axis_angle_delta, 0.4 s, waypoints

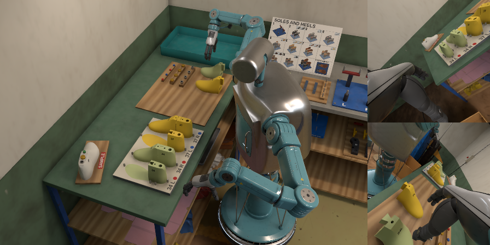R 119 -630 985, 2 1 -100, 61 79 2, 79, tips 15 -1 125, 21 94 125, 4 94 126. L 449 350 997, 0 0 -100, -87 50 0, 96, tips 15 12 123, 21 -106 124, 4 -106 125. Base. Camera 705 1260 2246, -15 -72 -67, -97 23 -3

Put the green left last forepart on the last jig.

right position: -2.8 -2.3 -4.7; rotation: -0.34 0.90 0.29 0.9; gripper: 8.0; thumb: 0.0 0.1 0.0; index: 0.0 0.0 0.1; middle: 0.0 0.0 0.0
left position: 0.0 0.0 0.0; rotation: 0.22 -0.97 0.09 0.1; thumb: 0.0 0.0 0.0; index: 0.0 0.0 0.0; middle: 0.0 0.0 0.0
base: 0.0 0.0 0.0
